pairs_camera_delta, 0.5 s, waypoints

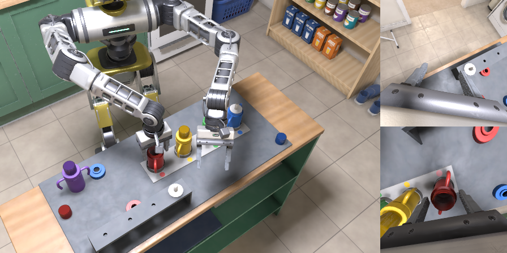R -122 88 1298, -4 61 79, -88 35 -31, 73. L 71 121 1156, -5 96 29, -100 -5 -1, 76. Base. Camera 1185, 4 -61 -79

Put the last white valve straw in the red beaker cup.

R: position x=-3 y=-15 z=-26 | L: position x=+0 y=+0 z=+0 rotation rx=-0.1 ry=+0.0 rz=+0.0 | base forward=+0 left=+0 turn_left=+0.0
